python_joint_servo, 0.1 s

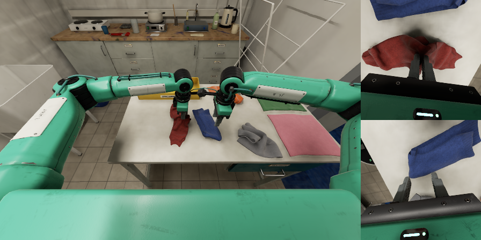R joints 88 46 -89 121 -92 90 -13, 481 -169 985, 1 0 -100, 100 -3 1, 44. L joints 83 18 -89 99 84 -89 -13, 535 -16 945, -1 -2 -100, -100 7 1, 7. Torso joints 641. Base. Head 0 52. Camera 131 -2 1426, 62 0 -79, 0 -100 0
right.servo_j([1.544, 0.797, -1.557, 2.120, -1.604, 1.570, -0.219])
right.gripper.move(0.044)
left.servo_j([1.451, 0.308, -1.546, 1.723, 1.464, -1.551, -0.232])
left.gripper.move(0.007)
torso.move(0.641)
base.move(0.000, 0.000, 0.000)
head.move(-0.001, 0.901)

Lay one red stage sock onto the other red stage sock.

left.servo_j([1.465, 0.318, -1.508, 1.691, 1.492, -1.546, -0.278])
left.gripper.move(0.006)
head.move(0.000, 0.901)
